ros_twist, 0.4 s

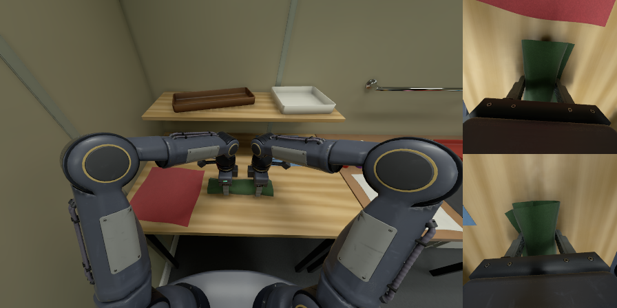R 441 -107 15, 0 0 -100, -100 3 0, 61. L 446 20 15, 0 0 -100, 100 -3 0, 57. Base. Head 0 42. Camera 56 0 549, 74 0 -67, 0 -100 0

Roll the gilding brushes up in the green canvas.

right_twist: {linear: {x: -0.001, y: 0.000, z: 0.001}, angular: {x: 0.00, y: -0.02, z: 0.00}}
right_gripper: {position: 0.056}
left_twist: {linear: {x: 0.000, y: 0.000, z: -0.002}, angular: {x: 0.00, y: 0.00, z: 0.00}}
left_gripper: {position: 0.054}
cmd_vel: {linear: {x: 0.000, y: 0.000}, angular: {z: 0.000}}
head: {pan: 0.00, tilt: 0.00}
